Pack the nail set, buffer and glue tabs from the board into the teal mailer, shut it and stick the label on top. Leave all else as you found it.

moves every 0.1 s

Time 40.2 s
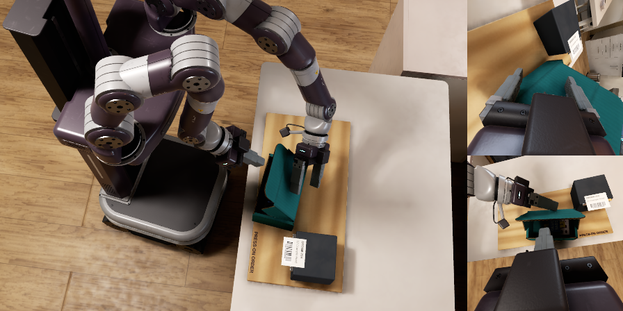C567 R518828383570570491487500401000e482718389 L550854374487564424434437458088e524760438

Re511500499
Re515501500
R498501500
R492511497
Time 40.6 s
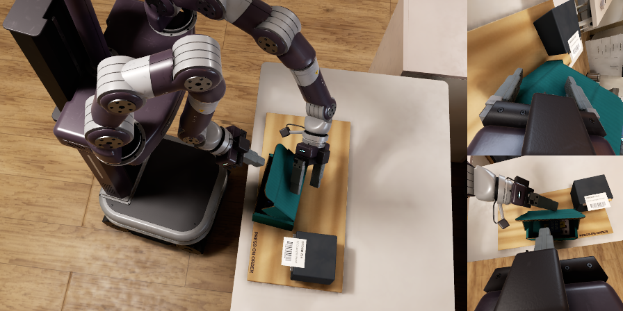C567 R518828383570570491487500401000e482719389 L550854374487564424434437458088e524760438

R484524493
R478536490
R476542489
R486547491
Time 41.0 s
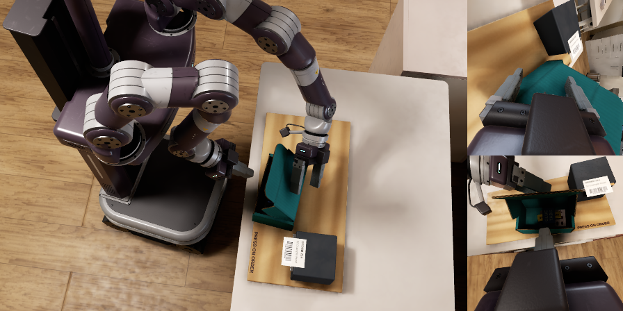C567 R510843379570570491487500401000e492737385 L550854374487564424434437458088e524760438

R498550495
R507548498
R511543499
R512529499
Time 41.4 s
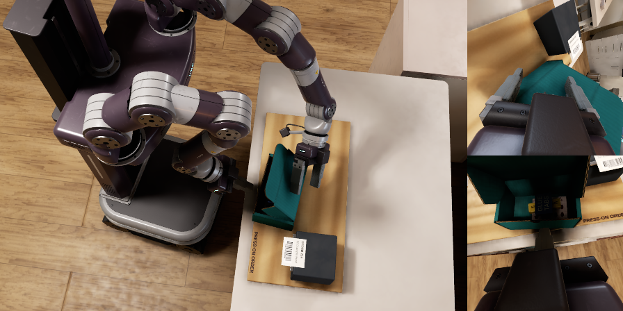C567 R512861378571570491487500401000e498759382 L550854374487564424434437458088e524760438

R513514499
R514504499
R513501499
R514500498
